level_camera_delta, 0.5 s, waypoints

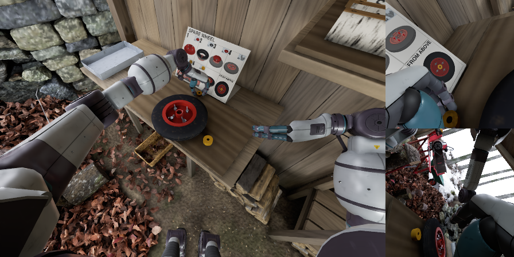R 293 476 314, -46 69 56, -89 -30 -35, 119, tips 21 -14 152, 30 128 154, 6 130 154. L 40 639 694, 0 100 1, -98 0 -21, 28, tips 22 -33 153, 33 -81 155, 9 -82 154. Base. Head 5 56. Camera 1527, 0 83 56, 100 0 0

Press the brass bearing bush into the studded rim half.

R500500500500500500500t500500500i500501499m500499500 L500476500500500500483t502472492i499515496m499514495 B500500500 E499500
